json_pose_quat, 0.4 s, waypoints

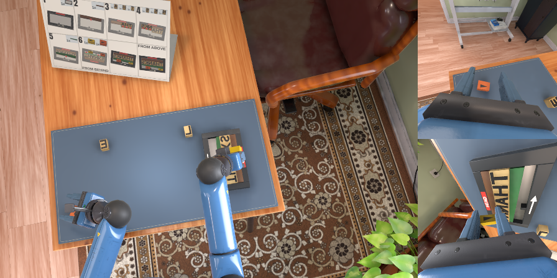R 613 -164 829, 45 -30 -84, -17 89 -42, 35. L 402 315 850, 11 78 -61, 99 -13 0, 54. Base. Camera 205 -118 2211, 32 3 -95, 10 -99 0
{"right": {"position": [0.613, -0.164, 0.829], "rotation": [0.210, -0.133, 0.950, -0.189], "gripper": 0.035}, "left": {"position": [0.402, 0.315, 0.850], "rotation": [0.289, -0.676, -0.591, -0.332], "gripper": 0.054}, "base": [0.000, 0.000, 0.000]}

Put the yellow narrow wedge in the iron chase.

{"right": {"position": [0.615, -0.147, 0.830], "rotation": [0.096, -0.349, 0.888, -0.285], "gripper": 0.031}}
